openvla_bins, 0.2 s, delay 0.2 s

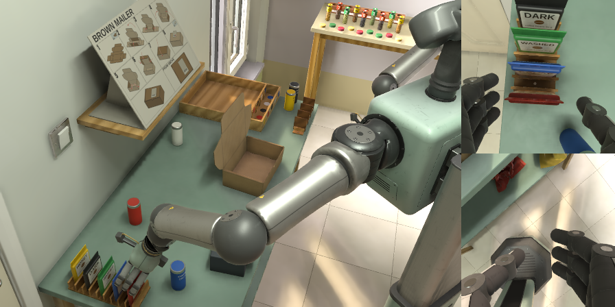R 445 5 1683, -20 61 77, 82 -33 47, 31, tips 0 -25 145, 23 24 147, 0 24 147, -23 23 147. L -266 330 1314, -43 59 68, 34 -59 73, 93, tips 0 56 145, 23 -54 147, 0 -54 147, -23 -55 147. Base. Camera 2023, 4 -77 -63

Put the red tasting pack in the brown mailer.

128 128 128 128 128 128 63 128 128 128 128 128 128 128 128 128 128 128 128 128 137 135 128 128 128 190 128 128 128 128 128 128 128 128 128 128 128 128 128 128 128
